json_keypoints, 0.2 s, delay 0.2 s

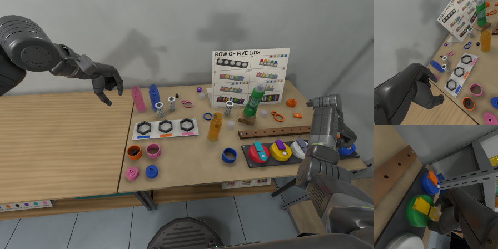R 356 -663 857, -41 7 -91, -15 -99 -1, 25, tips 15 19 124, 15 74 125, 6 43 74, -10 40 66, -21 40 59. L 475 179 1114, 0 0 -100, -88 48 0, 22, tips 15 -21 125, 15 -73 126, 7 -43 74, -10 -40 66, -21 -39 60. Base. Camera 75 -9 1427, 64 -7 -77, -11 -99 0
{"right": {"points": [405.1, -671.3, 966.1, 359.2, -640.8, 857.2, 352.2, -685.1, 857.0], "thumb": [15.3, 18.9, 124.3], "index": [15.1, 74.0, 125.3], "middle": [6.0, 43.4, 74.3], "ring": [-9.9, 40.3, 65.8], "little": [-21.2, 39.8, 58.7]}, "left": {"points": [474.1, 179.0, 1233.7, 456.1, 188.8, 1113.6, 493.0, 168.6, 1113.7], "thumb": [15.2, -21.2, 124.6], "index": [15.0, -73.4, 125.9], "middle": [6.5, -43.2, 74.1], "ring": [-9.6, -39.9, 65.7], "little": [-21.2, -39.2, 59.6]}, "base": [0.0, 0.0, 0.000]}

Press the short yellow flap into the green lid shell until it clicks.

{"right": {"points": [407.1, -654.2, 983.1, 360.7, -626.4, 874.1, 354.6, -666.0, 874.0], "thumb": [15.1, 20.2, 124.3], "index": [15.2, 73.0, 126.1], "middle": [7.0, 43.5, 74.3], "ring": [-9.9, 40.3, 66.9], "little": [-20.5, 39.0, 59.4]}, "left": {"points": [474.4, 178.7, 1233.7, 456.4, 188.5, 1113.6, 493.0, 168.4, 1113.7], "thumb": [15.1, -20.8, 124.6], "index": [14.9, -72.9, 125.8], "middle": [6.5, -43.2, 74.2], "ring": [-9.6, -40.0, 65.3], "little": [-21.1, -39.3, 60.0]}}
